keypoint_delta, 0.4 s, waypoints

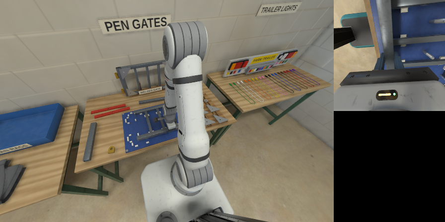R 17 699 401, 0 100 0, -31 0 95, 25. Base. Camera 776, 0 78 63, 100 0 0

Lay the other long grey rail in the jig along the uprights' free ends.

R501514497490500526506500478 B500500500
